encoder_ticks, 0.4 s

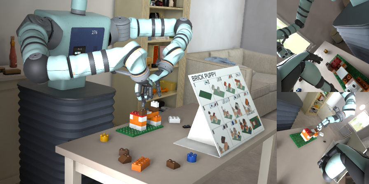R joints 65 47 -45 93 123 -90 -20, 501 -95 163, 1 -1 -100, -11 99 -1, 0, tips 18 37 67, 14 40 105, 5 37 62. L joints 86 70 -89 122 122 -44 -28, 385 108 141, -3 -3 -100, 7 100 -3, 81, tips 13 11 103, 18 -89 104, 4 -89 105. Torso joints 216. Base. Camera 1219 -1027 467, -61 76 -22, 77 63 5
2784,2579,1538,3103,3446,1026,1823,0,18,37,67,14,40,105,5,37,62,3031,2847,1035,3432,3442,1551,1727,81,13,11,103,18,-89,104,4,-89,105,216,0,0,2048

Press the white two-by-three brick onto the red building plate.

2784,2578,1538,3102,3446,1026,1822,0,18,37,67,14,40,105,5,37,62,3008,2922,1105,3377,3679,1329,1489,81,13,11,103,18,-89,104,4,-89,106,217,0,0,2048
